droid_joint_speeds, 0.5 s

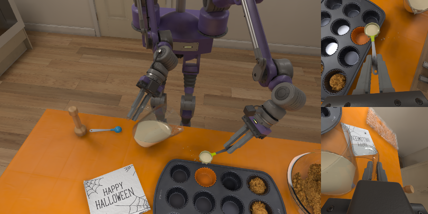R joints -20 41 142 -59 47 25, 658 -77 145, 82 -35 -45, 1 -78 62, 9. L joints 17 59 113 37 82 99, 692 254 91, 25 -53 -81, -87 -49 5, 12. Torso joints 325. Camera 1175 108 756, -68 -12 -72, -17 99 0

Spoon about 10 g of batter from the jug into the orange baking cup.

[0.31, -0.04, 0.11, 0.71, -0.36, -0.22, 1.00, -0.13, -0.08, 0.02, -0.42, -0.34, 0.46, 0.90, 0.000]
